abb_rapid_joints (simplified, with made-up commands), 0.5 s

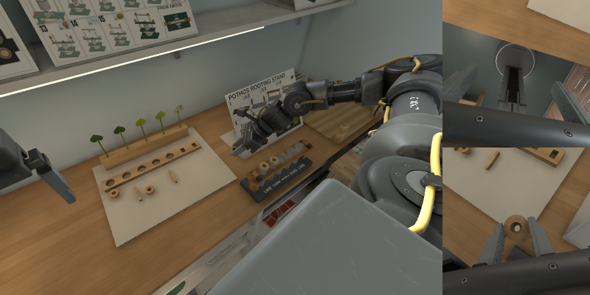R joints 87 80 -112 111 -32 -2 -104, 483 -433 1057, 45 36 -82, 64 -77 0, 34. L joints 145 12 -113 121 -51 41 -157, 380 75 1348, 0 0 -100, 0 -100 0, 110. Torso joints 918. Base. Head -40 46. Camera 112 -52 1615, 53 -45 -72, -64 -77 0
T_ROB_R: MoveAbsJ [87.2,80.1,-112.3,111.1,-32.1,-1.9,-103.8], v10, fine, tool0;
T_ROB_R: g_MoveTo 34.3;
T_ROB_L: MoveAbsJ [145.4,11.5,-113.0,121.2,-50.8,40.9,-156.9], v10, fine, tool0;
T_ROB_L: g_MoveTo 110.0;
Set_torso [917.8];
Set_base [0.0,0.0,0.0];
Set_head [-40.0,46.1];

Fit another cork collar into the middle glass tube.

T_ROB_R: MoveAbsJ [88.3,95.7,-108.1,106.3,-41.1,12.4,-118.6], v300, fine, tool0;
T_ROB_R: g_MoveTo 25.8;
T_ROB_L: MoveAbsJ [145.4,11.5,-113.0,121.2,-50.9,40.9,-157.0], v10, fine, tool0;
